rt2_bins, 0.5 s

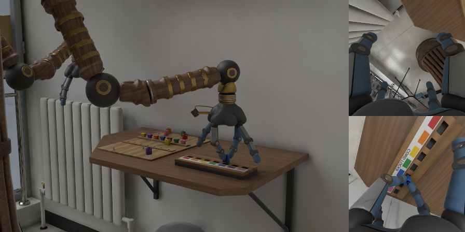R 376 -751 60, 0 0 -100, 92 -39 0, 12, tips 0 -14 179, 136 0 165, 0 17 180, -137 0 165. L 591 85 175, 0 0 -100, 0 -100 0, 195, tips 0 110 179, 110 0 179, 0 -110 179, -110 0 179. Camera -939 -1261 432, 87 47 -17, 48 -88 0

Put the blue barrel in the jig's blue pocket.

0 127 129 124 128 128 145 255 128 128 128 128 128 128 128 128 128 128 128 128 128 128 128 128 128 128 0 128 128 128 128 128 128 128 128 128 128 128 128
